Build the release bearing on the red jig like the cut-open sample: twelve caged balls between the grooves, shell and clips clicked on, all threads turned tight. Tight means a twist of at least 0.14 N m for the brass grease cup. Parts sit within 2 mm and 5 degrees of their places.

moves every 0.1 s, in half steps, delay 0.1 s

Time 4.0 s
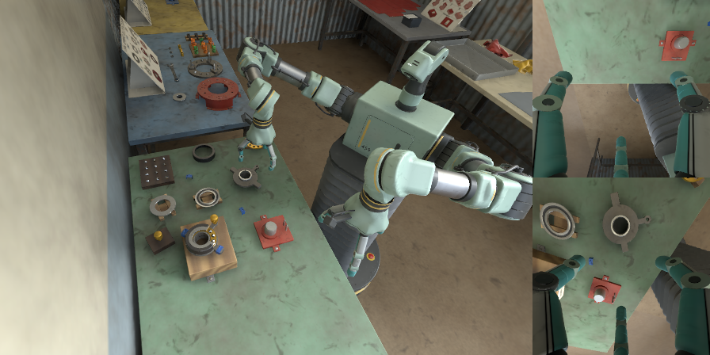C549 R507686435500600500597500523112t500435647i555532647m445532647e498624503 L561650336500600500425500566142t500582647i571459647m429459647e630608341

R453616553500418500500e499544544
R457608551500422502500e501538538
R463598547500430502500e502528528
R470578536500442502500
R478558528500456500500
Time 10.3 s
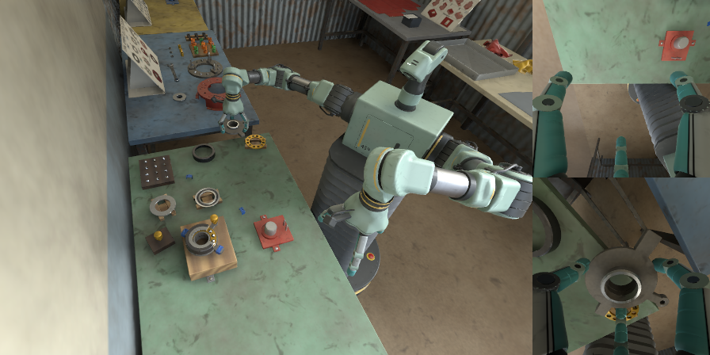C549 R479716515500600499578501563095t500444647i549528647m453527647e532676557 L561650336500600500425500566142t500582647i571459647m429459647e630608341

R541478393502524500500e451506463
R551480356502522500500e430502445
R555482336502518500500e415492431
R552482348500514500500e420478435
R544484377500510500500
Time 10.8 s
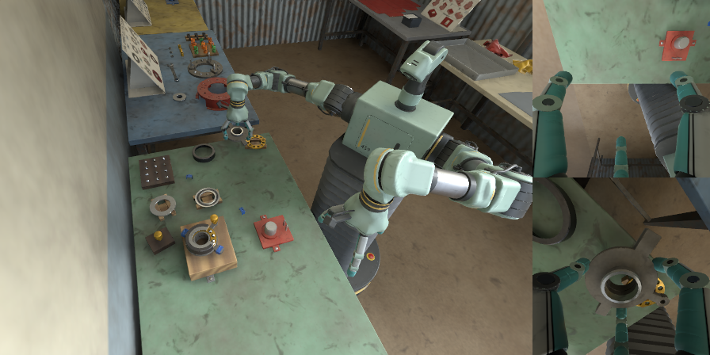C549 R486713496500600500586500551095t500444647i549527647m454527647e524676551 L561650336500600500425500566142t500582647i571459647m429459647e630608341

R536486403498508500500
R531488420498506500500i460477489
R529490426498506500500
R526490434498506500500e459458461
R522490442498506500500e465478462
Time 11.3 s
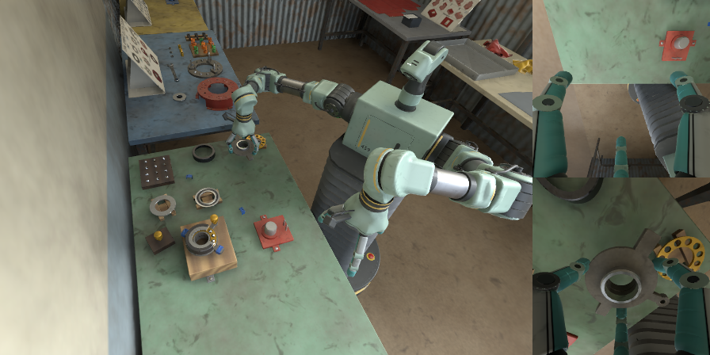C549 R493712475500600501589500546095t500444647i549528647m454527647e512669541 L561650336500600500425500566142t500582647i571459647m429459647e630608341

R519490449e469502456
R517490453498504500500
R517490453
R517490453
R519490451500502500500
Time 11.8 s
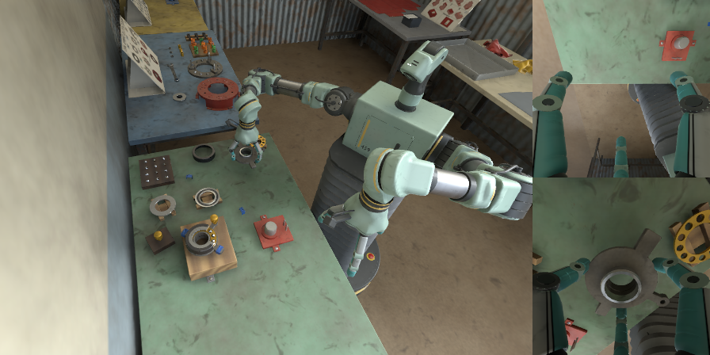C549 R496712465500600500590500543095t500444647i549528647m454527647e507669533 L561650336500600500425500566142t500582647i571459647m429459647e630608341

R525490430500504500500
R535488395500506500500
R545488361498508500500
R551486336500508502500
R556484324500508502500
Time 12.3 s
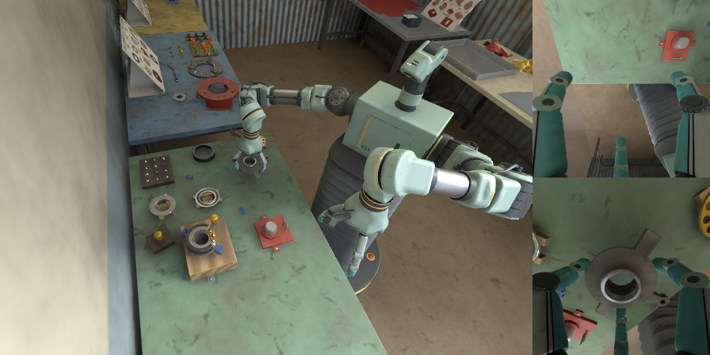C549 R501712450501600500592499540095t500444647i549528647m454527647e500677515 L561650336500600500425501566142t500582647i571459647m429459647e630608341

R558484320500508502500
R558486320498508502500
R558488322
R559490326498506500500
R557492332498506500500
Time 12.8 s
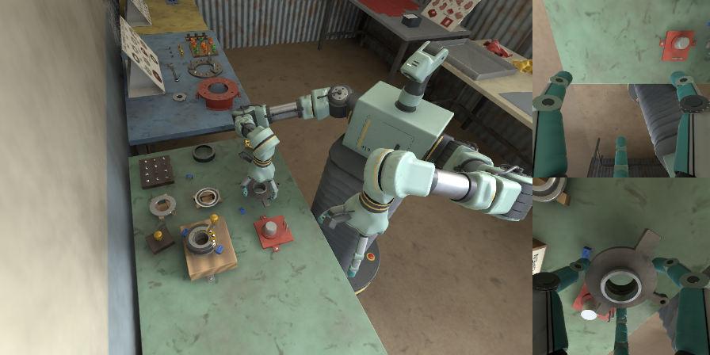C549 R511711416500600501594500535095t500444647i549528647m454527647e495679478 L561650336500600500425500566142t500582647i571459647m429459647e630607341

R550492350498506500500m538478488e530476354
R540492381e527472388
R529492420498504500500e519472425
R517492457
R509492481498502500500
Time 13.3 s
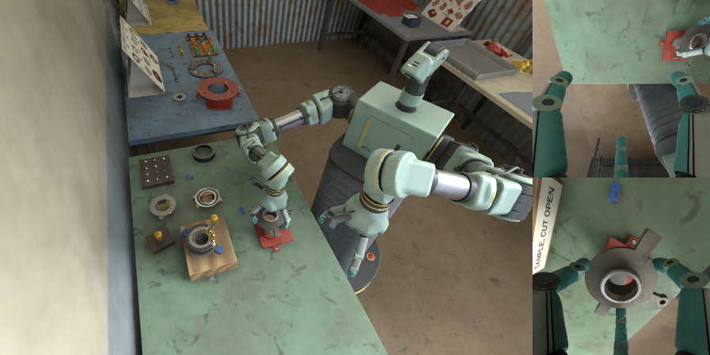C549 R520711388500600501595500532095t500444647i549528647m453527647e500676451 L561650336500600500425500566142t500582647i571459647m429459647e630607342

hold
hold
hold
hold
R502492502
hold
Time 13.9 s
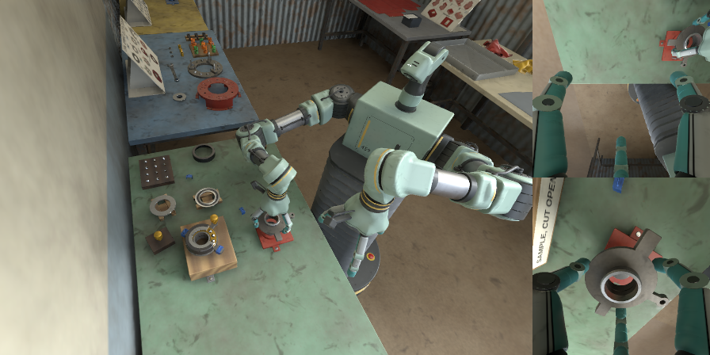C549 R520711386500600500595500531095t500444647i549528647m453527647e500675449 L561650336500600500425500566142t500582647i571459647m429459647e630607342

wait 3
Rm539480489
R500492504
hold
hold
R502492502
hold
hold
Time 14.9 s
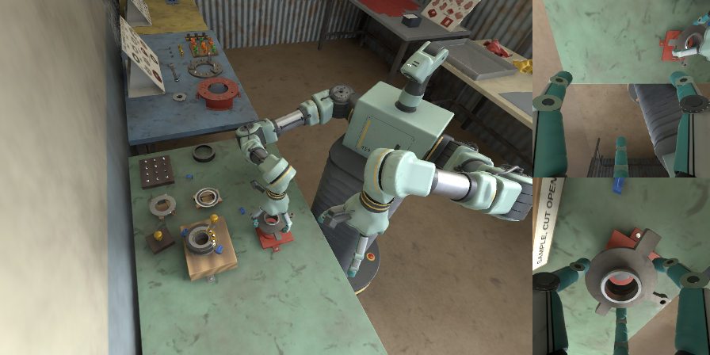C549 R520711386500600500595500531095t500444647i549528647m453527647e500675450 L561650336500600500425500566142t500582647i571459647m429459647e630607342

R506508500
R506522498e504508498
R506538498e502514504
R504546500e500510506
R504544502e501514508
R504536502e502512504
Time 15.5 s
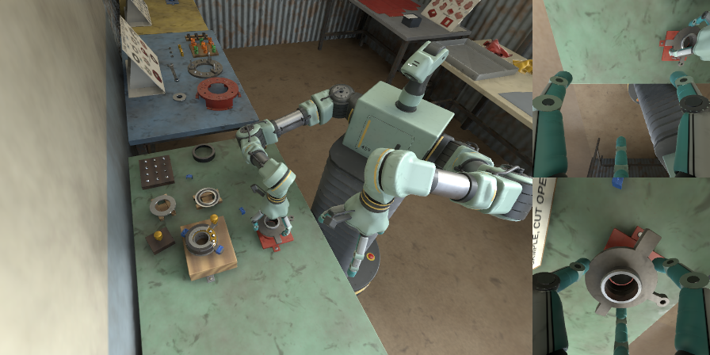C549 R520717386500600500595500531095t500444647i549528647m454527647e501677450 L561650336500600500425500566142t500582647i571459647m429459647e630607341

R504520502e502508502
Re502502498
hold
hold
hold
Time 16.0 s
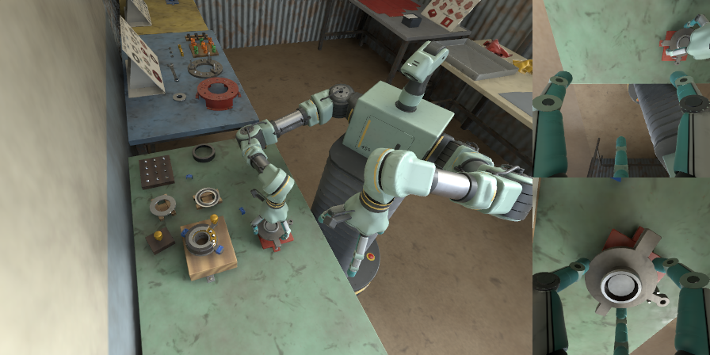C549 R521722386500600500595500531095t500444647i549528647m454527647e501679451 L561650336500600500425500566142t500582647i571459647m429459647e630607341

R502498502t501526497i464478491m533482492
Rt501519498i471483496m527485496
Rt501505503i488493503m511494503
Rt500486503i506504503m491505503
Rt500477500i516510500m481511500
Rt500481498i520513497m477513497
Rt500489498i516510497m484509497
Rt500495499m492505498
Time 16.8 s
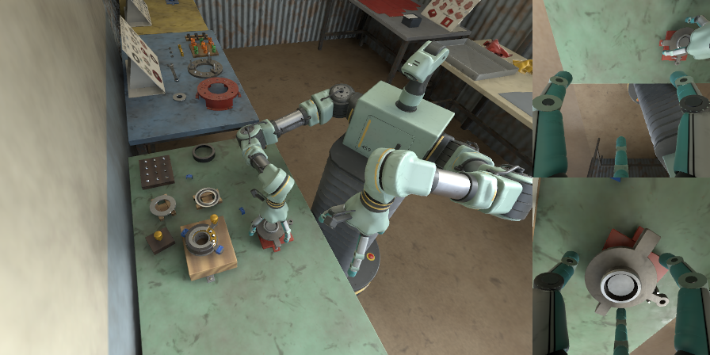C549 R521722386500600500595500531132t500423648i563536648m437536649e501679451 L561650336500600500425500566142t500582647i571459647m429459647e630607341

hold
Rt500497499
R502494502t500505499i496498500m503498500
R502478502t500512500i489494500m510494500e496478494
R500458502t500512500i490494500e490454495
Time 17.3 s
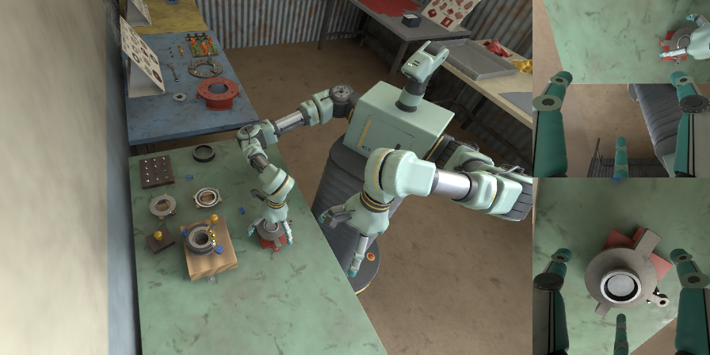C549 R521722386500600500595500531142t500419647i570541647m430541647e501679451 L561650336500600500425500566142t500582647i571459647m429459647e630607341

R489436509t500510499i491494499m509495499e482432503
R469424518t500506500i492495500m508495500e477424520
R440422538500498500500t500505500i496498500m503498500
R415424552t500504500i497498500m504498500
R396430565500496500500t500502501i490494501m510494501
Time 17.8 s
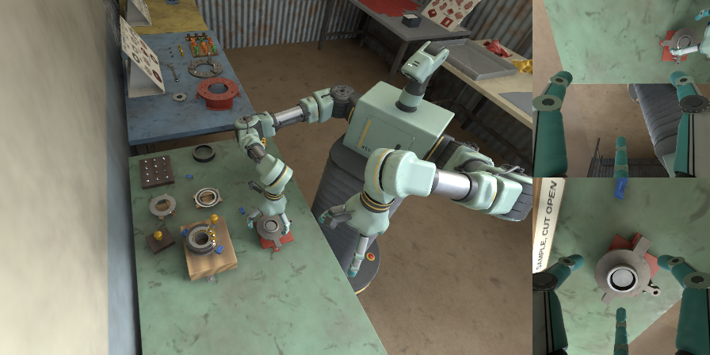C549 R517712388500600500595500532114t500434647i555532647m444532647e497667454 L561650336500600500425500566142t500582647i571459647m429459647e630607341

R386436570t500498500i499499500m502499500
R381444572500496500500t500503500i494497500m506497500
R379452574500496500500t500502499i504502499m497502499
R377470574500496500500
R379492574500496500500
